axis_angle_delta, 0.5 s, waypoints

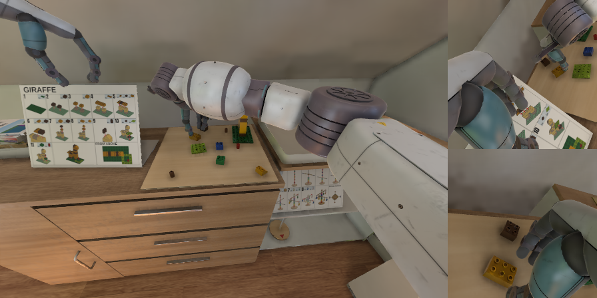R 823 263 921, 0 1 -100, 94 -34 0, 45, tips 22 25 153, 30 91 155, 6 91 155. L 618 500 1165, -2 0 -100, -91 42 1, 46, tips 22 -25 153, 29 -91 154, 5 -91 154. Base. Camera 262 17 1248, 79 16 -59, 20 -98 0

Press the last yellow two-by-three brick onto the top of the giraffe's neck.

right position: 1.3 0.9 -3.0; rotation: 0.00 -0.06 1.00 1.0; gripper: 4.5; thumb: 0.0 0.0 0.0; index: 0.0 0.1 0.0; middle: 0.0 0.0 0.0
left position: 0.0 0.0 0.0; thumb: 0.0 0.0 0.0; index: 0.0 0.0 0.0; middle: 0.0 0.0 0.0
base: 0.0 0.0 0.0
